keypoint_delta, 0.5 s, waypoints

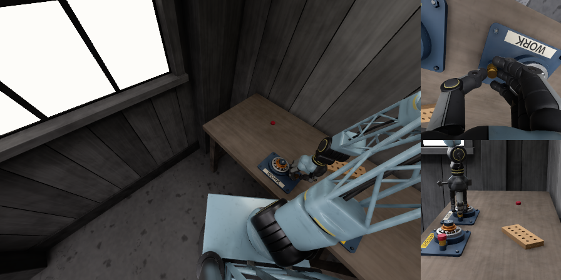R 495 755 299, 0 100 1, -83 0 56, 18, tips 0 -19 175, 30 11 175, 0 22 178, -30 10 175. Base. Camera 1690, 0 81 58, 100 0 0

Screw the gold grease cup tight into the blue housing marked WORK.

R496501499465499497535500500t500511496i500500500m500485495r500500500 B500500500
